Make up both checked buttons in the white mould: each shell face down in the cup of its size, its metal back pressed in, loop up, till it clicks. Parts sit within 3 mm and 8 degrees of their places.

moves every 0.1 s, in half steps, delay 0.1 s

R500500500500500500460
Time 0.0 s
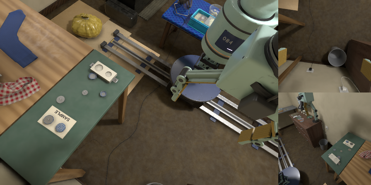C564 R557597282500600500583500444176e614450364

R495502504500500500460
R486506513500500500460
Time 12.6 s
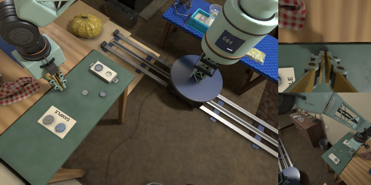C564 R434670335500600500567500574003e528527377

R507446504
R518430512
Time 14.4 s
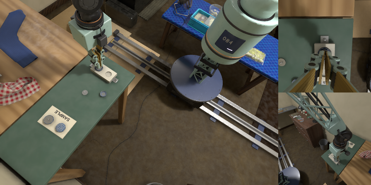C564 R473662362500600500567500574003e545488391

R500506500
R500514500
R498518499
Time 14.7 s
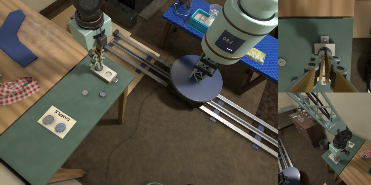C564 R473662362500600500567500574003e545488391

R498516499
R500512500
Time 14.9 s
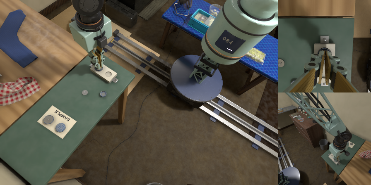C564 R473664362500600501567499574003e544489390

R500512500499500502510
R500506500500500500505
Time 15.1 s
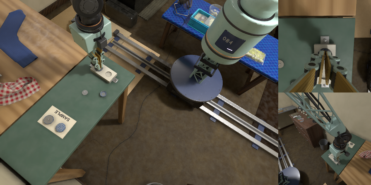C564 R473665362500600500567500574003e543490390

hold
R500502500
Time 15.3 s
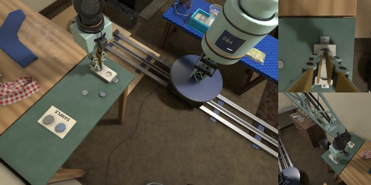C564 R473666362500600500567500574016e543490390

hold
hold
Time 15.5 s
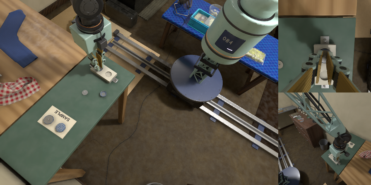C564 R473666362500600500567499574011e543491390

hold
hold
R500508500
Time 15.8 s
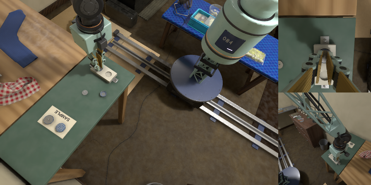C564 R473666362500600500567500574011e543491390

R500516500
R500522500
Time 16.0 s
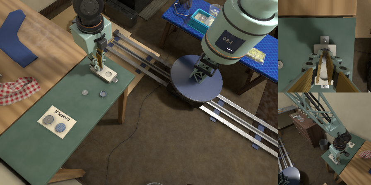C564 R473666362500600500567500574011e543491390

R500528500
R500534500
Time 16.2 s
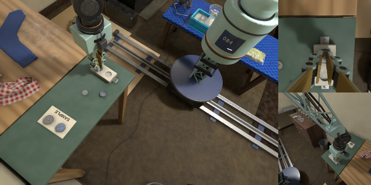C564 R473667362500600500567500574011e542491390

R500538500
R500540500
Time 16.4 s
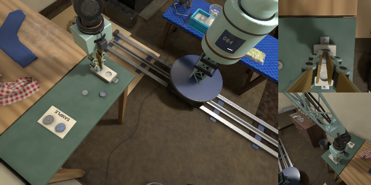C564 R473667362500600500567500574011e542491390

hold
R502530501
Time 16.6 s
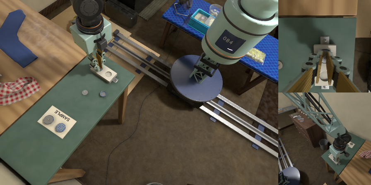C564 R473667362500600500567500574011e542492390

R502520501
R502510501
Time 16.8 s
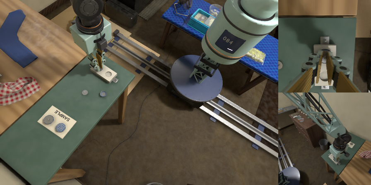C564 R473667362500600500567500574011e542492390

R500504500
R500502500
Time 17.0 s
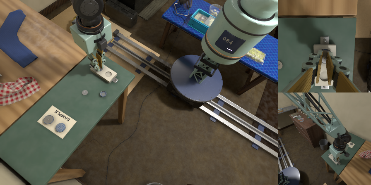C564 R473667362500600500567500574011e542491390

hold
hold
R500494500
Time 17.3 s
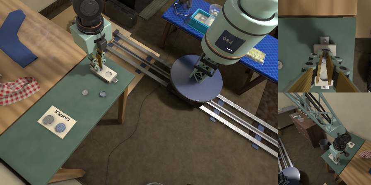C564 R473667362500600500567500574011e543491390

R501482498500502500534
R503460490500508500500
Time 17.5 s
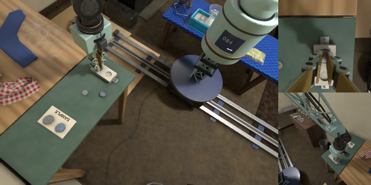C564 R473666362500600500567500574011e543491390

R505446478500518500500
R513452452500526500500
